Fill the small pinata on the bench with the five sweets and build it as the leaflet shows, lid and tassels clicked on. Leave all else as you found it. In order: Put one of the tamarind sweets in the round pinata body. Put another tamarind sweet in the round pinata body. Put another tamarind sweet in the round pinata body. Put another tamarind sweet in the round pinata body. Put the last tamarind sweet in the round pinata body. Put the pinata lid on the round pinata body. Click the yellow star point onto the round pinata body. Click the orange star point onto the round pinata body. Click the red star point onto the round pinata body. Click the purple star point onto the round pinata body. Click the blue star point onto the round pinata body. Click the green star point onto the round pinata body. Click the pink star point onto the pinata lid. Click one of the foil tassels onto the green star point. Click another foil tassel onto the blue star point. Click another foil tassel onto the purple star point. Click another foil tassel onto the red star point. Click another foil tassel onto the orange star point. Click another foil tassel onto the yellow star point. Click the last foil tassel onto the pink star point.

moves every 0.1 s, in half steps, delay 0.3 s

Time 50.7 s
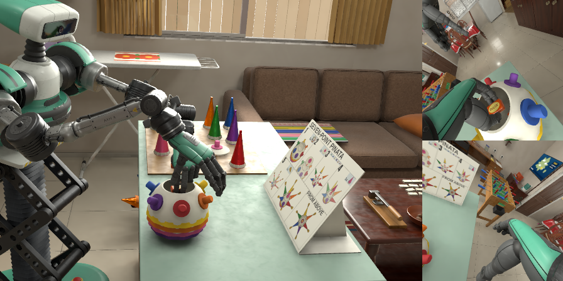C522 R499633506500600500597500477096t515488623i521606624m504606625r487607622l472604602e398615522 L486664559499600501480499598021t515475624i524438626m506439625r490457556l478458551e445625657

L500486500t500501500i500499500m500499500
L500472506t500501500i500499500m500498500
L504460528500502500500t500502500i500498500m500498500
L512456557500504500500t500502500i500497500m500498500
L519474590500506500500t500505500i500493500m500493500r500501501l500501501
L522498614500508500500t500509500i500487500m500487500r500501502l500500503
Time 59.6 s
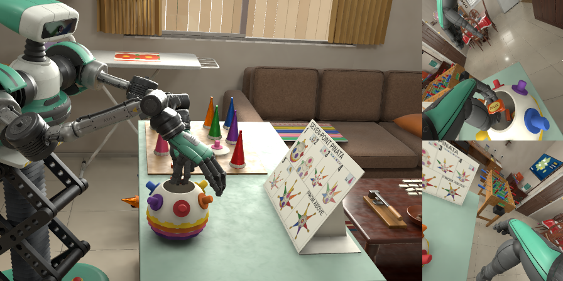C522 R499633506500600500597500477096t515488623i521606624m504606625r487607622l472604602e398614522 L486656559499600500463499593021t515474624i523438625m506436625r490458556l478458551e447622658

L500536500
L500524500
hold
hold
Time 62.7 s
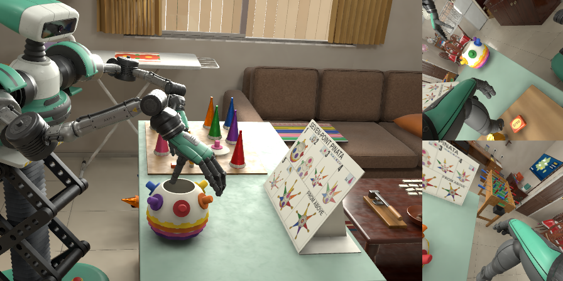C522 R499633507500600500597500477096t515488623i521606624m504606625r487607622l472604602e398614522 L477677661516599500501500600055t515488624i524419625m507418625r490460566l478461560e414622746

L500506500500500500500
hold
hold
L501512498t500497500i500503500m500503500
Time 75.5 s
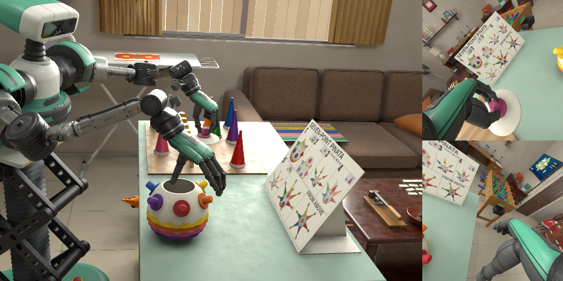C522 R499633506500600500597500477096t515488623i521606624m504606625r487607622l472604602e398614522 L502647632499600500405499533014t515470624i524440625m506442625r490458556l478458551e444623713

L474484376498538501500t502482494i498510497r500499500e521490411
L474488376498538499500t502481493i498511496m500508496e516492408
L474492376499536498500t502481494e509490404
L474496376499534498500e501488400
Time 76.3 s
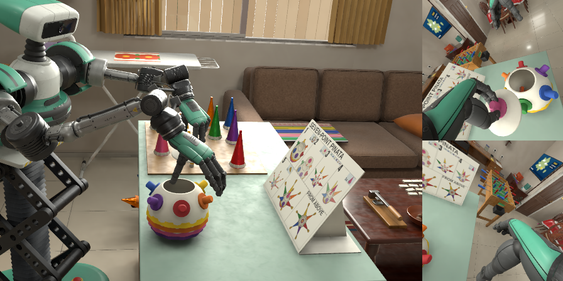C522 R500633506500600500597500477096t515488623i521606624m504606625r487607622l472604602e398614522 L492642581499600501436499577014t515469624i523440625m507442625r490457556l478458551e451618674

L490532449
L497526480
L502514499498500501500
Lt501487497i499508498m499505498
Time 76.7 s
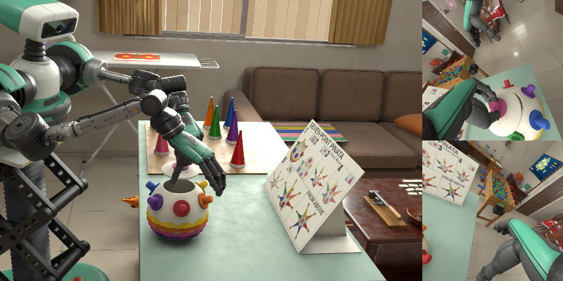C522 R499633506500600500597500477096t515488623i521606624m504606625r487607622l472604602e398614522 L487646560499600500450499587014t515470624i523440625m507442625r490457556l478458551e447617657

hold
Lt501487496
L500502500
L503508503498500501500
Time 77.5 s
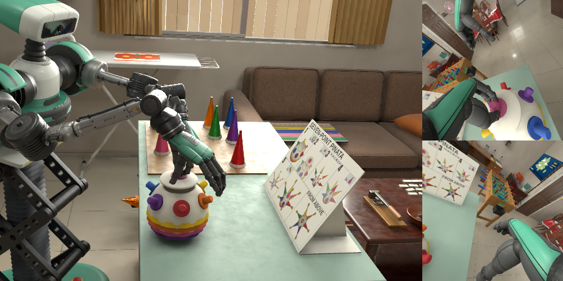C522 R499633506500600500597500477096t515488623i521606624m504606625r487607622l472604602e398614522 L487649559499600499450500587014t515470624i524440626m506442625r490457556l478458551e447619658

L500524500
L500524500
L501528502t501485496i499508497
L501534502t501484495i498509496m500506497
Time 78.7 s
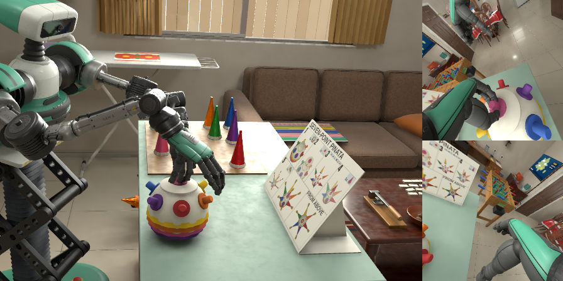C522 R499633507500600500597500477096t515488623i521606624m504606625r487607622l472604602e398614522 L487655559499600498450501587013t515469623i524440625m506442625r490457556l478458551e447623659

Lt502484495i498509497m500507497
Lt502482495i498510497m500508496
Lt502481494m499509496
Lm499509496
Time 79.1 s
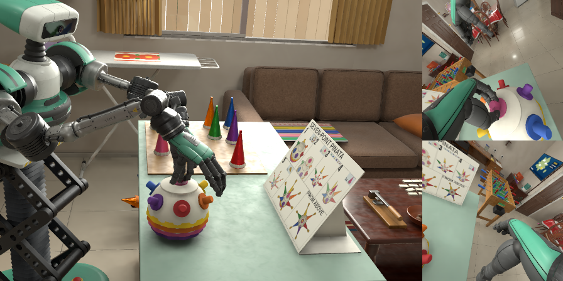C522 R500633506500600500597500477096t515488623i521606624m504606625r487607622l472604602e398614522 L487654559498600498451501587013t515469624i524440625m506442625r490457556l478458551e447623659

hold
hold
hold
hold
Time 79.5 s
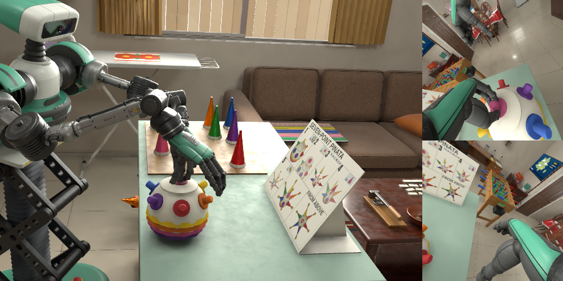C522 R499633506500600500597500477096t515488623i521606624m504606625r487607622l472604602e398614522 L487654559499600497450502587013t515469624i525439626m506442625r490457556l478458551e447622659

hold
hold
hold
Li497511496
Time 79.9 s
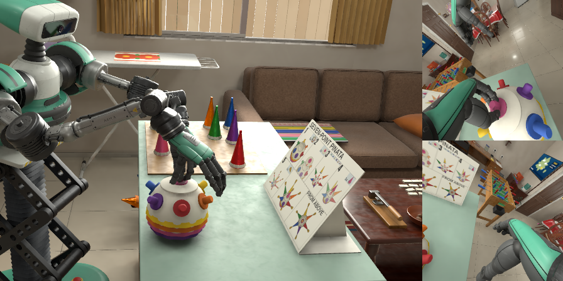C522 R500633506500600500597500477096t515488623i521606624m504606625r487607622l472604602e398614522 L487654559499600497450502587013t515469624i525439626m506442625r490457556l478458551e447622659

hold
hold
hold
L501502502
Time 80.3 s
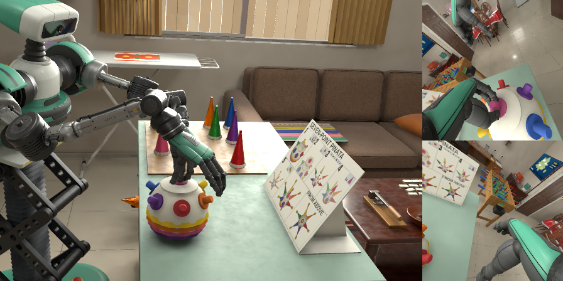C522 R500633506500600500597500477096t515488623i521606624m504606625r487607622l472604602e398614522 L487654559499600497450502587013t515469624i524439626m506442625r490457556l478458551e447622659

L501508502
hold
Lt501487496i499508497m500505497
Lt501485496i499509497m500506498
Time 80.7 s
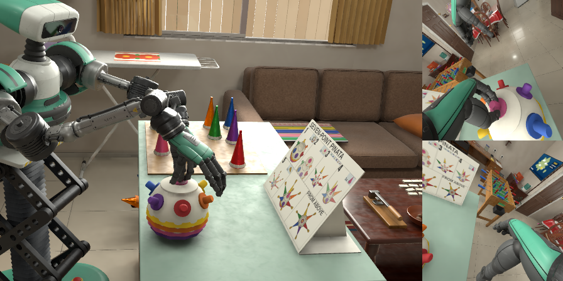C522 R499633506500600500597500477096t515488623i521606624m504606625r487607622l472604602e398614522 L487654559499600497451502587013t515469624i523439626m506442625r490457556l478458551e447623659

Lt501483495i498510497m500507497
L501504502
Lt500488497i499503500m500504498r500501500
Lt500505502i500489502m501491502r500507509l501504504
Lt500524503i499467502m500475504r499498543l503507524
Lt498539500i499466500m499462502r496462564l501489550
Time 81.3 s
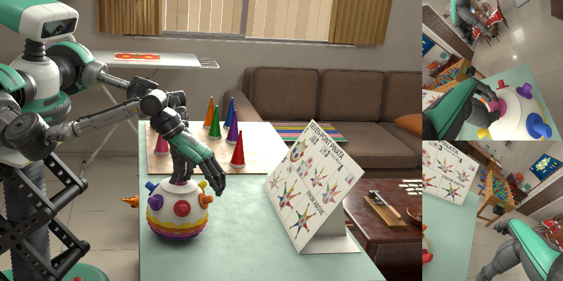C522 R499633506500600500597500477096t515488623i521606624m504606625r487607622l472604602e398614522 L487654559499600497451502587013t515469624i524439626m506442625r490457556l478458551e447623659

Lt499534499i497468497m499462499r494431554l495450552
Lt500524496i498483496m498475497r498436525l492435530
Lt501511497m499487497r501471504l494447503
Lr502489498l497475493
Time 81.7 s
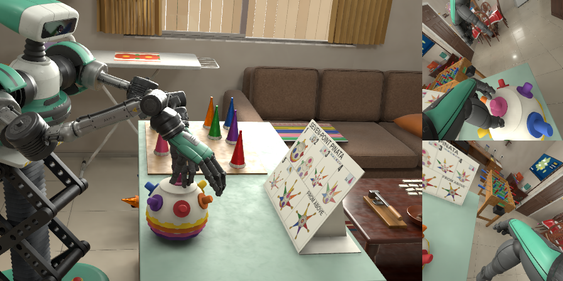C522 R500633506500600500597500477096t515488623i521606624m504606625r487607622l472604602e398614522 L488655559499600497450502587081t514501626i522404627m505407628r487430620l479451601e447623659

Ll499490495
R499500502t500502501i500498501m500497500r500497500l500498501 L500498500t500494501i500502501m500503500r500498498l500501501
R496500509500498500500t500508501i500492501m500492500r500492500l500494503 L500488500t500488501i500508501m500509500r500507499l500508504
R494502522500496500500t500511501i500489501m500488500r500488500l500492504 L499472504t500484501i500511501m500513500r500512500l500510505
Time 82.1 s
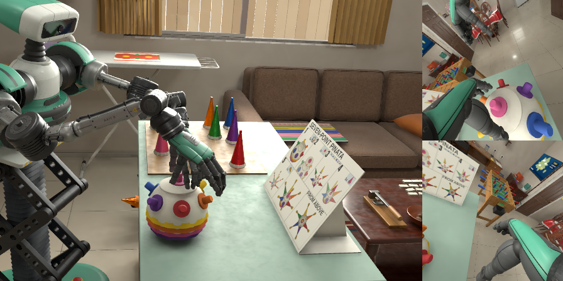C522 R499633506500600500597500477096t515488623i521606624m504606625r487607622l472604602e398614522 L487655559499600497450502587096t515511623i521395624m504394625r488397623l473398604e447623659

R489504549500492500500t500512500i500487500m500488500r500488500 L500454529502498501500t500488500i500513500m500512500r500512500l500508504e511476524
R481508574501488502500t500512500i500489500m500488500r500488500l500496502 L501446562505494503500t500495500i500510500m500506500r500506500l500503501
R476510594501484502500t500513500i500488500m500488500r500488500l501493503 L500456596507494502500t500498500i500504500m500505500r500505500l500503501
R474512607501480502500t500507500i500497500m500498500r500494500l501491503 L495472618509492504500i500503500m500504500r500504500
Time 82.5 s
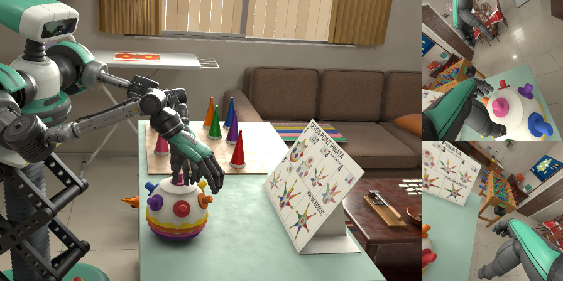C522 R498634511500600500598500480081t515499624i521594625m504595625r488595622l472597606e396616521 L487650561498600498450501587075t515496624i521406626m504406625r488405621l472407608e448621661

R473514611501478502500t501520499i500490500m500495500r500495500l501490502 L494486628510492506500i500501500
R472516609501476502500t500502500i500498500m500497500e493516498 L492490629512492507500
R474518607502476501500t500512499i500493499m500494499e498514501 L492492629510490507500
R473522605502478501500t499493500i500502500m500498500e501516504 L490494627511488509500e491496600
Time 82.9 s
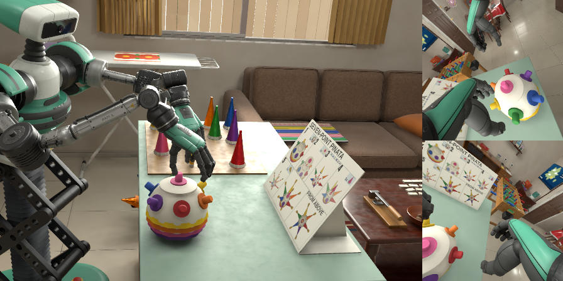C522 R493636532499600499600501493059t515512624i521585625m504587625r488585622l473587609e393622519 L487643584497600503445496584068t515495624i521412625m504411625r488411621l472409609e451620679

R477532596502482501500 L488496630511488509500
R482538578501486502500 L488494628509488510500
R490536544501492502500i500501500 L488498628507488510500
R496524516 L486500628505486511500
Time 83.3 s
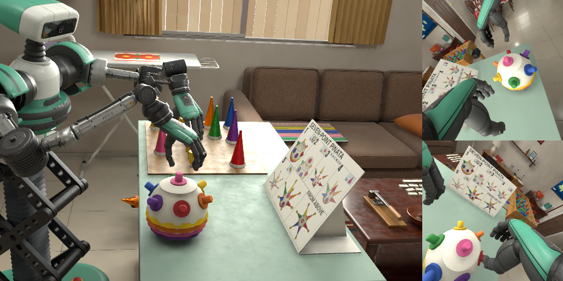C522 R488641553499600500600501508052t515515624i521581625m504582625r488583622l473585609e393625519 L485642610492599509439488578067t515494624i521412626m504412625r488411621l472410609e449620700

R498512501 L484500629505486511500
L484500629503486512500
L484500629501486512500e431484596
L483502631499484511500
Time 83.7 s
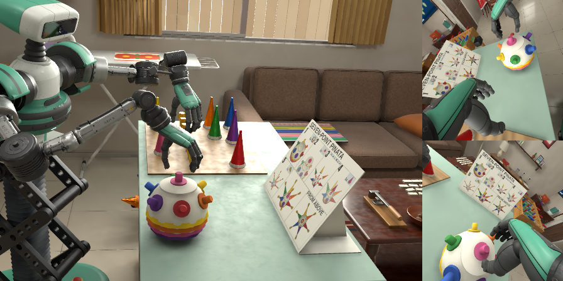C522 R486647559498600500599502512056t515511624i521582625m504583625r488583622l473585609e393628520 L482641637484598511433481572067t515494624i521412626m504412625r488411621l472410609e441621720

L481502632494484510500
L478504631494484510500
R500500500 L480502628492486508500
L480502628492484508500
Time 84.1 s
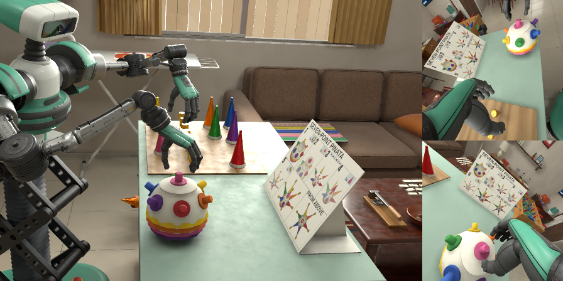C522 R486647559498600500599502512056t515511624i521582625m504583625r488583622l473585609e392628520 L478642663476597507427477564067t515494624i521412626m504412625r488411621l472410609e424617740

L478504629490484507500
L476506629488484503500e386442532
L474506630486484502500e391452520
L473506628486484502500
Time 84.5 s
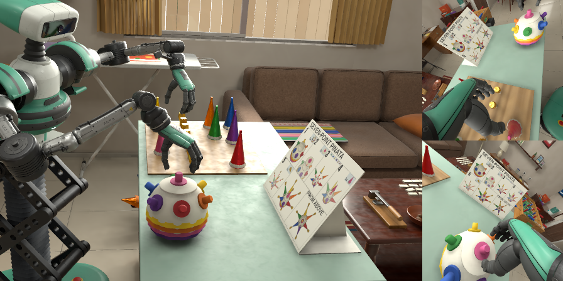C522 R486647559498600500599502512056t515511624i521582625m504583625r488583622l473585609e393628520 L473642690471596498421477557067t515494624i521412626m504412625r488411621l472410609e401607753

L471506628485484500500
L469510627485484498500
L469510627486484496500
L469512627486486496500
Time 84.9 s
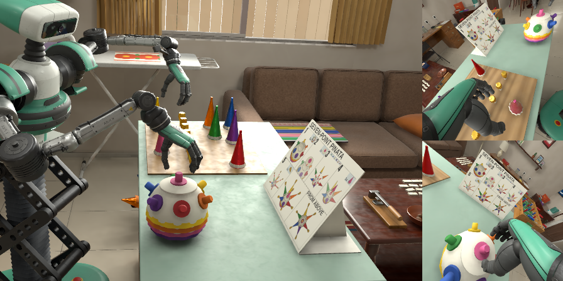C522 R486647559498600500599502512056t515511624i521582625m504583625r488583622l473585609e393628520 L468644716471595485415482550067t515494624i521412626m504412625r488411621l472410609e380598755

L466514626486486496500
L465516626486486496500
L462518625486486496500
L460522619488486493500
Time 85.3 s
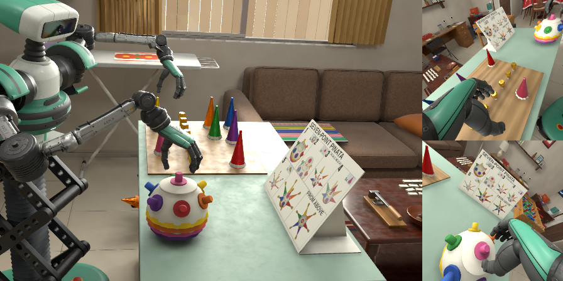C522 R486647559498600500599502512056t515511624i521582625m504583625r488583622l473585609e393628520 L462646739476593473410489543067t515494624i521412626m504412625r488411621l472410609e371597755

L463530604490488494500
L467536582493492496500
L479534545
L491526513500498500500
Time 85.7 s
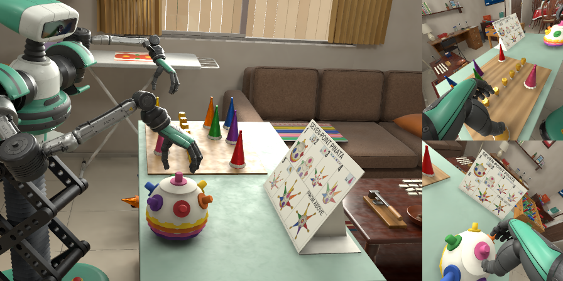C522 R486647559498600500599502512056t515511624i521582625m504583625r488583622l473585609e393628520 L453651766485591461406498533067t515494624i521412626m504412625r488411621l472410609e366601755

L499514498
hold
hold
hold
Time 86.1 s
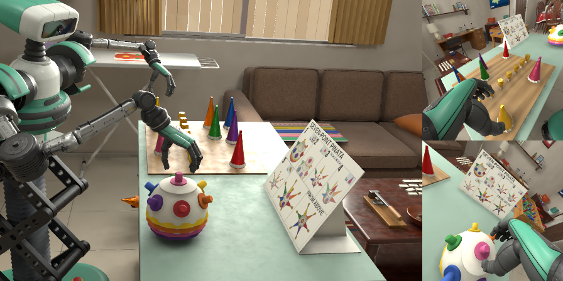C522 R486647559498600500599502512056t515511624i521582625m504583625r488583622l473585609e393628520 L451656772486590459405500531067t515494624i521412626m504412625r488411621l472410609e367603755

R500508500t500505500i500495500m500495500r500495500l500495500 L498518494t500495500i500504500m500505500r500505500l500506501
R499518498 L497538488
R499528498t500505500i500495500m500495500r500495500l500495500 L496554487i500504500m500505500r500505500l500506500
R500530500t500504500i500495500m500495500r500495500l500495500 L496558487t500496500i500505500m500505500r500505500l500503500
R500528500t500504500i500495500m500495500r500495500l500495500 L496560487t500496500m500505500r500505500l500503500
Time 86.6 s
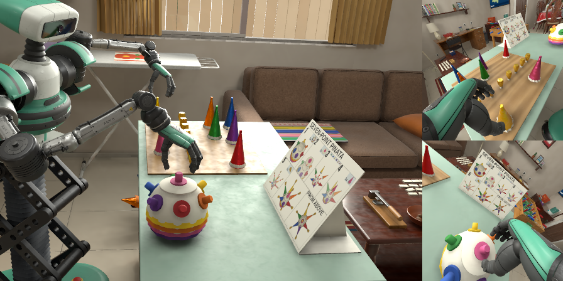C522 R486647559498600500599502512055t515512624i521582625m504582625r488582622l473584609e393628520 L450658771486590459405499531066t515494624i521413626m504413625r488412621l472411609e367603755

R500522500t500504500i500495500m500495500r500495500l500495500 L494556487t500496500i500505500m500505500r500505500l500504500
R500512500t500504500i500495500m500495500r500495500l500495500 L495546489t500496500i500505500m500505500r500505500
Rt500503500i500495500m500495500r500495500l500495500 L496534493t500496500i500505500m500505500r500505500l500504500
R500500500t500503500i500495500m500495500r500495500l500495500 L499518496t500496500i500505500m500505500r500505500l500504500
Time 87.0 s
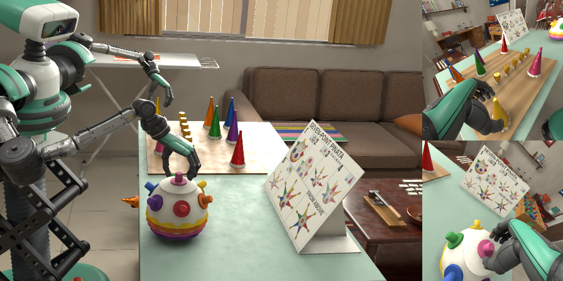C522 R486654559498600500599502512040t515518624i521574625m504574625r488575622l473576609e391631520 L450671768486590459405499531052t515487624i521419626m504420625r488420621l472418610e367606755

Rt500504500i500495500m500495500r500495500l500495500 Lt500496500i500505500m500505500r500505500l500504500
Rt500504500i500495500m500495500r500495500l500495500 Lt500496500i500506500m500505500r500505500l500504500
Rt500504500i500495500m500495500r500495500l500495500 Lt500496500i500506500m500505500r500505500l500504500
Rt500504500i500495500m500495500r500495500l500495500 Lt500496500i500506500m500505500r500505500l500504500
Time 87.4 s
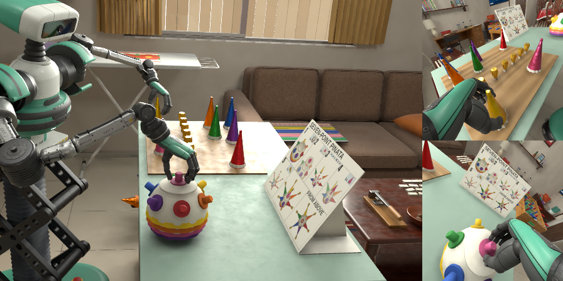C522 R486655559498600500599502512031t515522624i521568625m504568625r488569622l473570609e391631520 L449677767486590459405500531042t515483624i521425626m504426625r488426621l472423609e367607755

Rt500504500i500495500m500495500r500495500l500495500 Lt500496500i500506500m500505500r500505500l500505500
Rt500504500i500494500m500495500r500495500l500495500 Lt500495500i500506500m500505500r500505500l500505500
Rt500504500i500499500m500495500r500495500l500495500 Lt500499500i500506500m499500500r500505500l500505500
R498500501500498500500t500499500i500500499m500494500r500495500l500495500 L498498501t499500500i500506500r500505500l500505500
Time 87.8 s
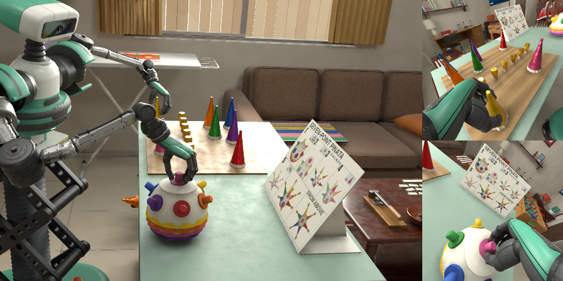C522 R486655559498600500599502512020t515527624i521563626m504562625r488563622l473564609e391631520 L449677767486590459405500531031t515478624i521433626m504432625r488432621l472428609e367607755

R498500501500488500500t500505499i500495498m500499499r500494500l500495500 L498486501t500494499i500503499m500502499r500505500l500507500
R498500501500478500500t501512497i500490497m500498498r500496500 L503470495t501485497i500505498m500505499
R500500500500466500500t501516496i499490498m500498498 L518446476497498505500
R500500500502458499500m500497498 L537428452494494508500t501489498m500503499
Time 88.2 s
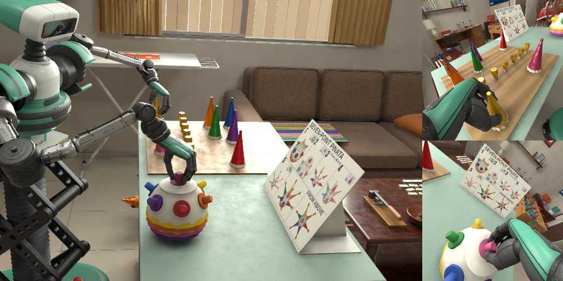C522 R486655559498600500599502513017t515528625i521562626m504558626r488556622l472558609e391631520 L449677767486590459405500531028t515479625i521438626m504433625r488438622l472434609e366607755

R500500500502460499500t500515496i499489497m500496498r500499500 L554432427491492511500t501489497i499506498m501505498
R500500500500466500500i500488496 L564448408489492513500t501488497i499507498
R500500500500474500500t499515495 L569462396487490514500t501485496i499508497m500506498
R500500500500484500500i499487495m501496498 L567470392485488514500t501484496i500509497
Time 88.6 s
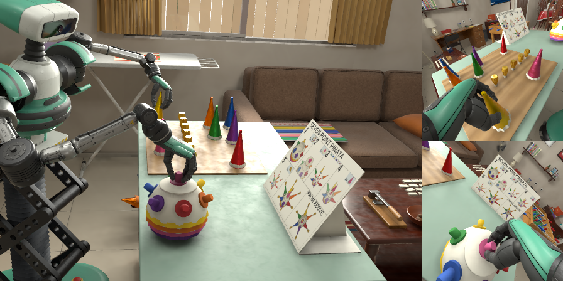C522 R486655559498600500593502537014t517530624i521561626m504558625r488553622l472555609e391632520 L454665760484589457404497529024t516475624i521437626m504434626r488441621l472439609e367603755

R500500500500500500500t498518494i499486495 L567476390486488516500t501482495i500510497m500507498
R500500500500514500500i499485495m501495498 L564480389486488516500
R500500500500514500500t498519494 L564484387484486517500t501481495i499511497m501508498r500502500l500502500
Ri499486495 L561484385484486517500m501509497
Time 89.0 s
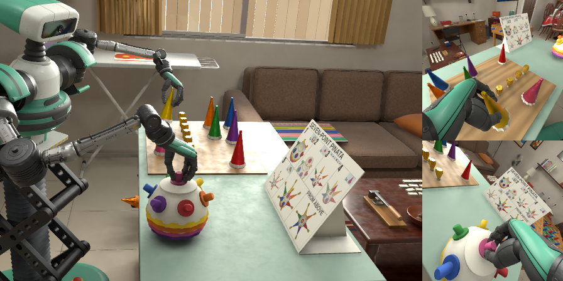C522 R486655559498600500586501551014t517531624i521561626m504558625r488552622l472555609e392632521 L468657738478582447403489522023t516474624i521438625m503434625r488441621l472439609e376602756

L559486384484486519500
L559488384484484519500
L557490383483484519500
L555490383483484519500
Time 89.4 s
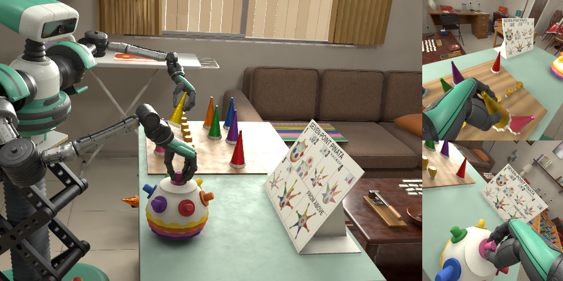C522 R486655559498600500589501545014t516530624i522560626m504558625r488552622l472555609e391632520 L479654717474574438403480516023t516474624i521438626m504434626r488442622l472440609e385603756

L552490382483484519500
L550492380484484519500
L547494379484486519500
L545494379484486517500
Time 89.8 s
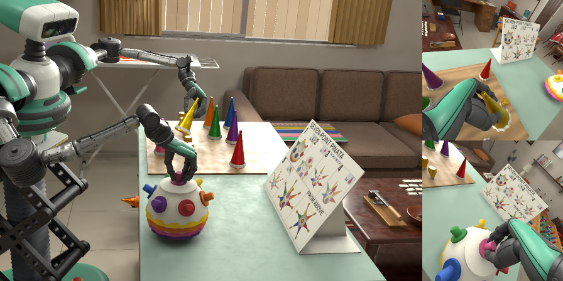C522 R486655559498600500589502545014t516530624i522560626m504558625r488552622l472555609e391632520 L491652693471562427406467509023t516474624i521438626m504434626r488443621l472441609e400609753

L543494378484484517500e572524453
Rt498519493 L540496377484484519500
L538496375484486519500
L536500376486486516500
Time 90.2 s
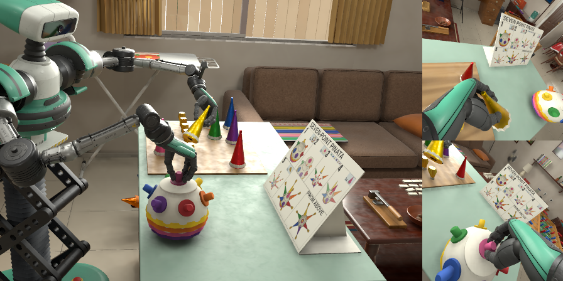C522 R486655559498600500589502545014t516530624i522560626m504558625r488552622l472555609e391632520 L501650667471550418411455504023t516474624i521438626m504434626r488443621l472441609e416617746

L532502375486486516500
L525504373488486516500e557510428
L516508371487488514500e552506425
L510512373489488511500
